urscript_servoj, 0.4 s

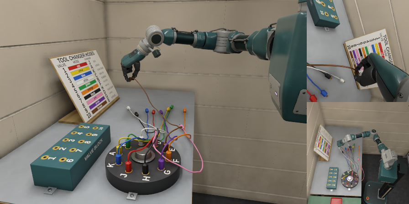R joints 85 62 -81 95 68 -59 -6, 634 -301 191, 19 -34 -92, 82 58 -5, 1, tips 11 35 124, 18 58 126, 7 45 63, -10 43 56, -22 41 51. Torso joints 727. Base. Camera 223 578 404, 31 -90 -32, -95 -32 1
servoj([1.4844, 1.0803, -1.4085, 1.6531, 1.1941, -1.0326, -0.1125])
rq_move(252)
set_thumb([0.011, 0.035, 0.124])
set_index([0.018, 0.058, 0.126])
set_middle([0.007, 0.045, 0.063])
set_ring([-0.010, 0.043, 0.056])
set_little([-0.022, 0.041, 0.051])
set_torso([0.727])
set_base([0.000, 0.000, 0.0000])

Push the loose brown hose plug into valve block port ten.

servoj([1.5199, 0.9126, -1.3369, 1.5451, 1.4312, -1.1505, -0.0427])
rq_move(255)
set_thumb([0.021, 0.050, 0.119])
set_index([0.018, 0.045, 0.121])
set_ring([-0.011, 0.043, 0.056])
set_little([-0.021, 0.041, 0.052])
